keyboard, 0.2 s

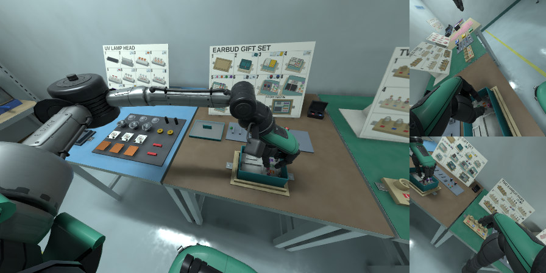R 471 191 -41, 0 100 0, 15 0 99, 96, tips 15 -12 123, 21 106 124, 4 106 125, -13 107 122, -28 104 102. L 166 345 208, 1 100 0, -99 1 16, 3, tips 15 -34 125, 16 -60 126, 6 -44 72, -10 -41 64, -21 -39 58. Base. Camera 426, -5 72 69, 100 7 0

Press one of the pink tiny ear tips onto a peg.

L> a2 r1 s8 middle 0 0 1 ring 0 0 1 little 0 0 1
